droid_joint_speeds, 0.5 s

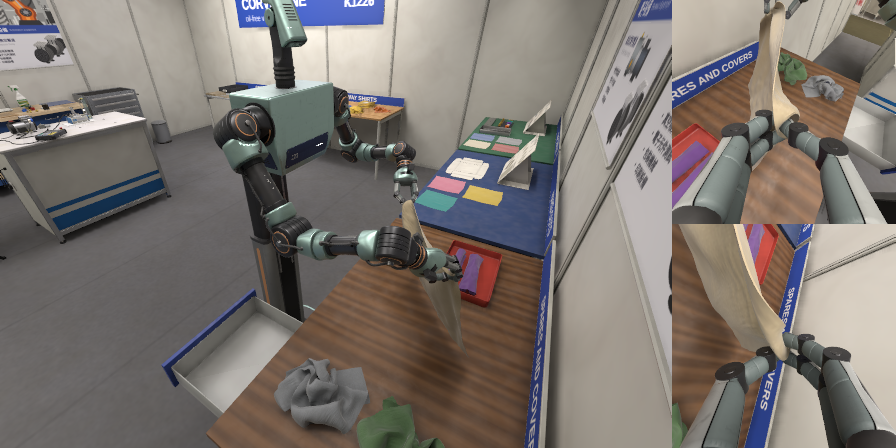R joints 32 6 81 45 -78 -30, 678 -136 1175, 49 62 -62, 61 26 75, 0, tips 0 -6 146, 12 4 146, -12 4 147. L joints -12 37 126 76 -62 52, 434 158 1174, 40 -74 -53, -85 -52 9, 0, tips 0 2 145, 12 -4 148, -12 -2 146. Torso joints 934. Base. Camera 749 -782 1716, -46 70 -55, 84 55 -2

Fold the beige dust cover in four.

[-0.02, 0.02, 0.03, 0.02, 0.00, 0.01, 1.00, 0.000, 0.000, 0.000, 0.000, 0.000, 0.000, 0.000, 0.000, 0.000, -0.01, 0.00, 0.03, -0.02, 0.00, 0.02, 1.00, 0.000, 0.000, 0.000, 0.000, 0.000, 0.000, 0.000, 0.000, 0.000, 0.000, 0.001, 0.001, 0.000]
